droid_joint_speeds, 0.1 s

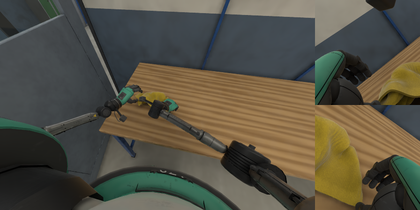R joints 39 6 -70 86 -9 -94 89, 466 37 45, 12 -6 -99, 90 -40 14, 34, tips 15 23 124, 21 71 125, 4 72 125, -12 72 122, -28 74 109. L joints 3 62 -35 106 -99 -15 152, 497 226 108, 64 -30 -71, -64 29 -71, 44, tips 15 -17 124, 21 -76 125, 4 -77 125, -12 -77 122, -28 -79 109. Torso joints 336. Base. Head 12 50. Camera 93 16 585, 59 13 -79, 21 -98 -1

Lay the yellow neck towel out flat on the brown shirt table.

[0.02, -0.05, 0.00, -0.08, 0.00, 0.02, 0.00, 0.65, 0.000, 0.000, 0.000, 0.000, 0.000, 0.000, 0.000, 0.000, 0.000, 0.000, 0.000, 0.000, 0.000, 0.000, 0.000, 0.08, -0.07, -0.08, -0.09, -0.10, 0.00, 0.07, 0.54, 0.000, 0.000, 0.000, 0.000, 0.000, 0.000, 0.000, 0.000, 0.000, 0.000, 0.000, 0.000, 0.000, 0.000, 0.000, 0.000, 0.000, 0.000, 0.00, 0.00, 0.00]
